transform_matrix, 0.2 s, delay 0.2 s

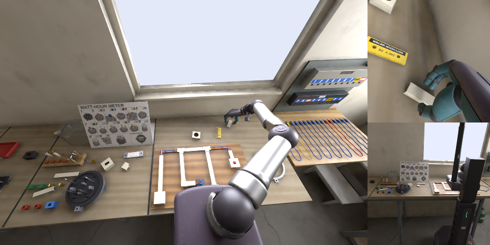R 643 -254 882, 0 0 -100, 52 85 0, 36, tips 15 21 124, 23 73 125, 6 71 125, -10 41 66, -21 39 60. Base. Head -4 51. Camera 19 146 1673, 63 -4 -77, -7 -100 0
matrix: -0.853 0.522 -0.003 0.643 0.522 0.853 0.000 -0.254 0.002 -0.002 -1.000 0.882; gripper: 0.036; thumb: 0.015 0.021 0.124; index: 0.023 0.073 0.125; middle: 0.006 0.071 0.125; ring: -0.010 0.041 0.066; little: -0.021 0.039 0.060
base: 0.000 0.000 0.000
head: -0.070 0.884

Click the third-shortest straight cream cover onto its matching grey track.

matrix: -0.853 0.522 -0.001 0.643 0.522 0.853 -0.002 -0.253 0.000 -0.003 -1.000 0.867; gripper: 0.025; thumb: 0.015 0.027 0.124; index: 0.023 0.067 0.125; middle: 0.006 0.064 0.125; little: -0.021 0.040 0.059
